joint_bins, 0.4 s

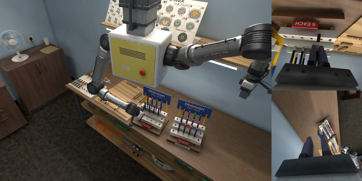R joints 38 137 -77 128 107 -48 -82, 130 -591 533, 0 0 -100, -94 33 0, 24. L joints -14 23 -88 103 -49 -74 84, 43 8 140, 56 -15 -82, 25 97 -1, 8. Torso joints 655. Base. Camera -807 -414 1171, 68 37 -63, 48 -88 -1

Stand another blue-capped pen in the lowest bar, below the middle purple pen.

128 128 128 128 128 128 128 66 131 85 116 76 71 125 154 15 128 128 128 128
